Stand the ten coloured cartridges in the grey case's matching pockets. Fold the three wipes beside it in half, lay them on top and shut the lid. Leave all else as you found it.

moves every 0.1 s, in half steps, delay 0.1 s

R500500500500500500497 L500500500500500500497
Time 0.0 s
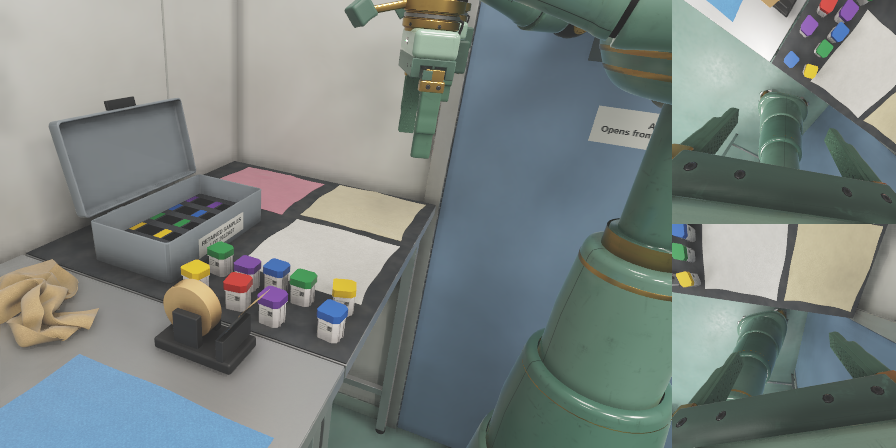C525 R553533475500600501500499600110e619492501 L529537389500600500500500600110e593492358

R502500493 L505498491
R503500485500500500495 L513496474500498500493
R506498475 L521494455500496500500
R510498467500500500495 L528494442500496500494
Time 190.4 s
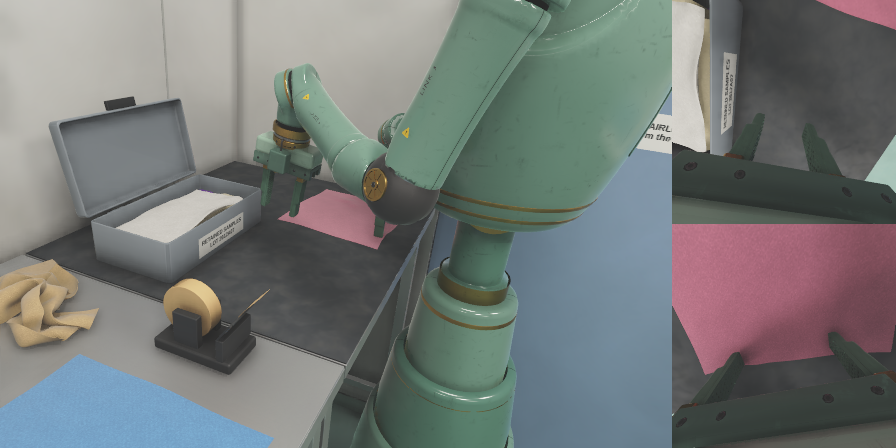C525 R541612493500600500537500593108e611547478 L483587445487599505592514463049e526548381

R501474504 L528514552
R501476507500500500490 L531514555500502497500
R502482512499498498500 L532516556503502495500
R501488517499496498489 L533516555504504492500
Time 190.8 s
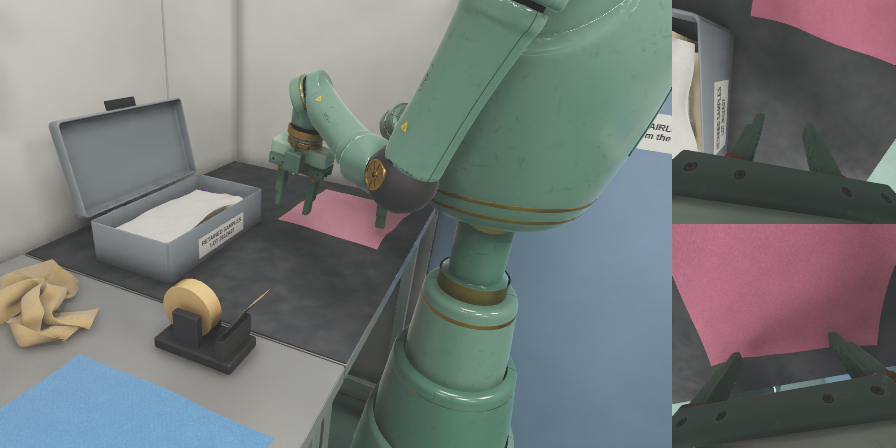C525 R541607494500600500537500593098e611547476 L489590456488599505592513463049e527547389

R501490520500494500500 L533518555505506491500
R503492523500494500490 L533518555507506489500e483488526
R501492524500496500500 L533518555507504489500e474484525
R501492524500496500489 L533518555505504491500e470480526
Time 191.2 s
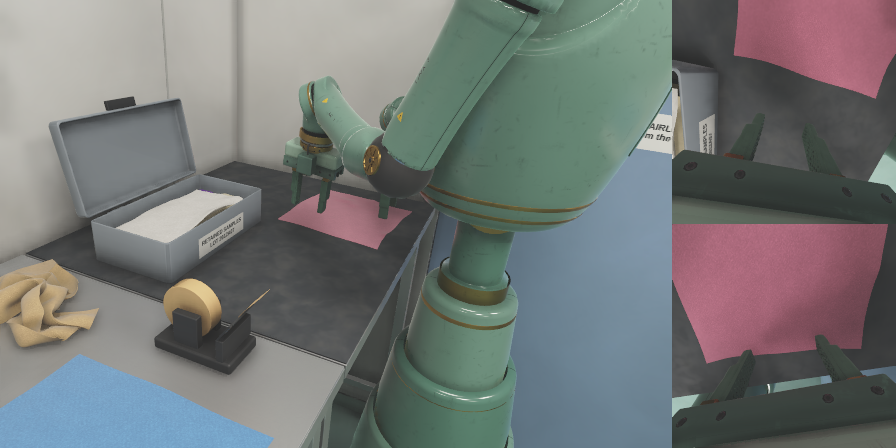C525 R542605498500600500533500594077e611547478 L496595468495600509591508460049e526545397

R501492524500496500500 L533520555507506489500e467476529
R503492523500496500490 L531524552507506489500e465474530
R503492520500496500500 L529534546505504491500e469472532
R502496516 L523538538505502493500e478474533
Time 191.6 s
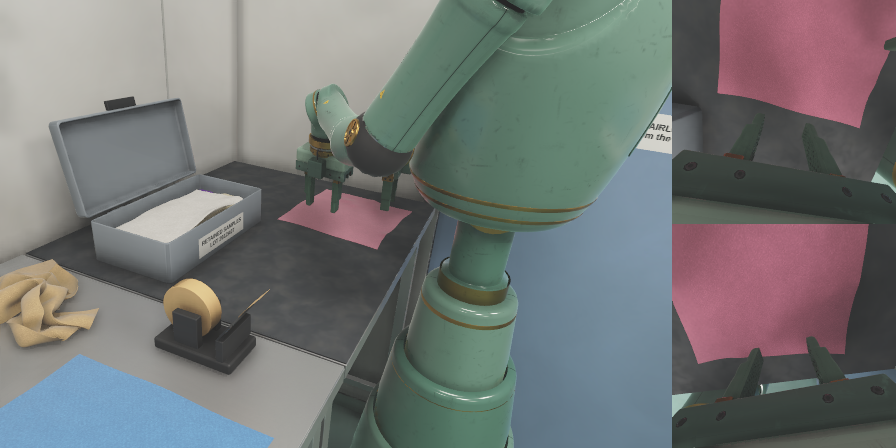C525 R542603504500600500530500595056e610548481 L503600480502599512590503457049e519540403

R500498510 L512526521e479478519
Le475484504
R502498499502500499495 L499502498e476488499
R503500500 L502518503e492490509
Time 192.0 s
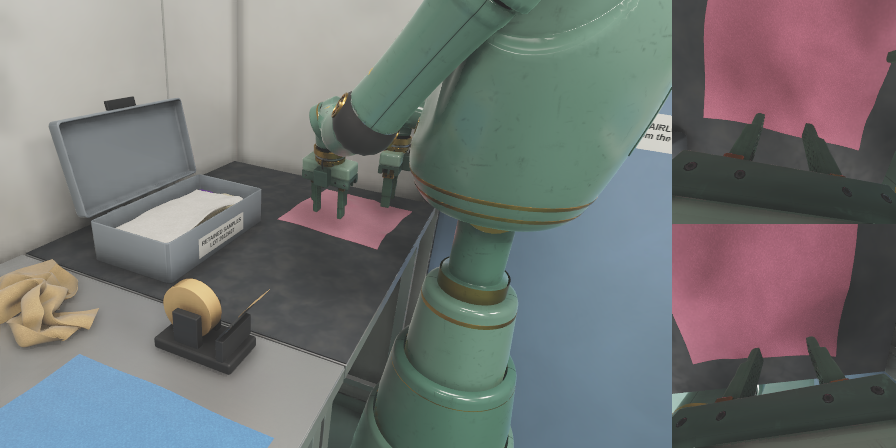C525 R542602506500600499529501596056e610548482 L506605485505599514590502456049e515535408

R502500503 L505534509e502490522
L505526509e498488520
Le486488508
R500500500500500500497 L502500499e482486504
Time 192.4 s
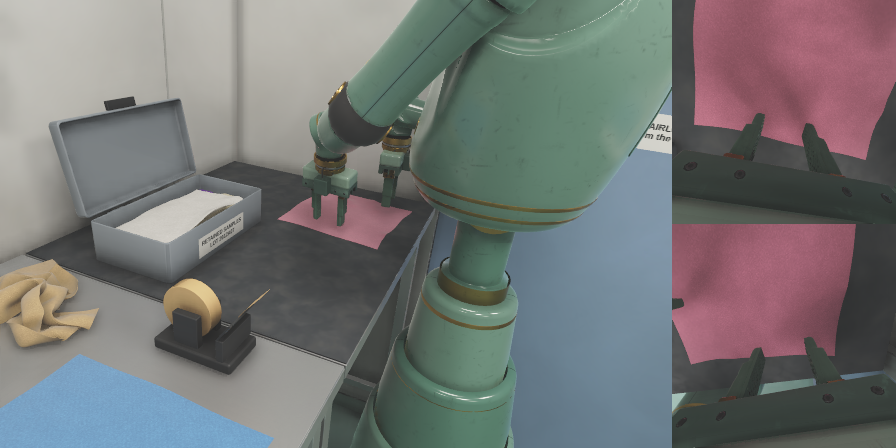C525 R542602507501600500529500596051e610548482 L507610487505599514590501456049e513532411

L502508499e491490507
L501516502e504498512
R501498502 L501514504
R501498502 L501506502
